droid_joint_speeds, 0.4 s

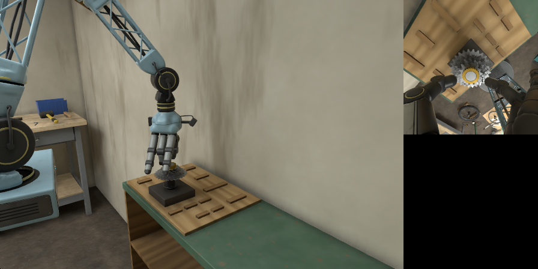R joints -30 16 -29 130 13 37 121, 532 32 151, 1 0 -100, -64 -77 -1, 58, tips 0 -42 166, 30 123 158, 0 40 167, -30 120 161. Torso joints 542. Camera 205 -837 505, 45 85 -28, 88 -47 -2

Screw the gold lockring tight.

[-0.15, -0.33, 0.00, 0.12, -0.51, -0.17, -0.29, 0.42, 0.000, -0.033, 0.015, 0.000, 0.000, 0.000, 0.000, 0.034, 0.014, 0.000, -0.008, 0.007, 0.000]
